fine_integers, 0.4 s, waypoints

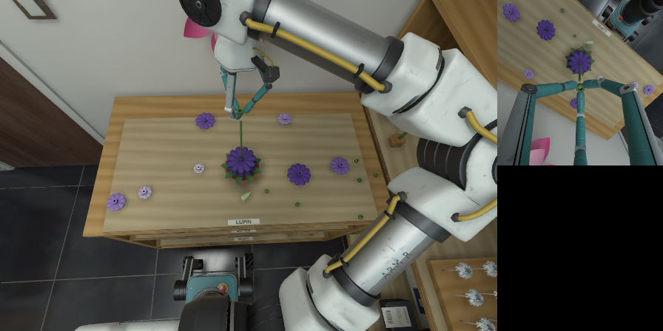R 510 -150 1149, 0 0 -100, -11 99 0, 12, tips 0 -12 199, 11 5 199, -10 7 199. Base. Camera 175 -148 1587, 40 -3 -91, -4 -100 2
50952,-15045,114913,1682,-31349,-71,1208,0,-1229,19891,1143,541,19893,-1015,710,19922,0,0,0

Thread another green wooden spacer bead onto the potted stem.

50972,-15229,111176,1683,-31342,-70,0,0,-923,19891,644,441,19793,-614,410,19823,-2,3,0
